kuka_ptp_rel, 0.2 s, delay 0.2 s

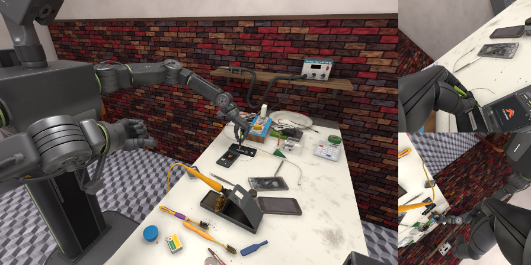R joints 81 49 -74 112 129 -42 -139, 485 -5 317, 60 76 -24, -79 54 -28, 16, tips 14 20 91, 14 59 92, 5 37 62, -8 34 56, -18 33 50. L joints 88 72 -111 75 105 -28 -1, 570 480 82, 5 -14 -99, -100 -2 -5, 0, tips 16 -29 104, 14 -46 106, 5 -38 53, -8 -34 48, -17 -32 45. Torso joints 663. Camera 762 -319 558, -40 78 -48, 89 46 0

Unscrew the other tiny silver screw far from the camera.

R: PTP_REL {A1 0.02, A2 0.08, A3 -0.01, A4 0.16, A5 -0.05, A6 0.07, A7 0.07}
R: GRIP(15.3)
L: PTP_REL {A1 -1.30, A2 -5.23, A3 3.12, A4 -10.82, A5 2.93, A6 -10.64, A7 -12.10}
